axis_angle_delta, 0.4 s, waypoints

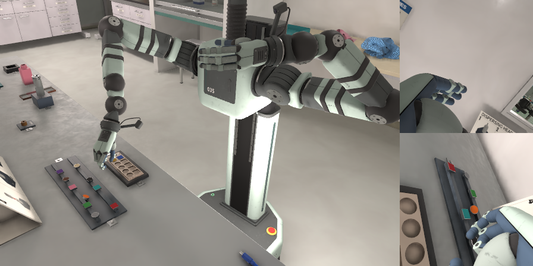R 523 -141 41, 10 -3 -99, 87 48 7, 19, tips 14 17 91, 14 61 91, 6 37 62, -8 34 55. L 420 214 479, 37 -93 -4, -93 -37 -2, 81, tips 13 10 103, 18 -89 104, 3 -89 105, -11 -90 102. Base. Camera 926 651 670, -63 -58 -52, -68 73 0

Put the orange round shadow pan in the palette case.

right position: 5.3 2.6 -0.1; rotation: -0.25 -0.19 0.95 26.2; gripper: 1.9; thumb: 0.0 -0.1 0.0; index: 0.0 0.0 0.0; middle: 0.0 0.0 0.0; ring: 0.0 0.0 0.0
left position: 0.0 0.0 0.0
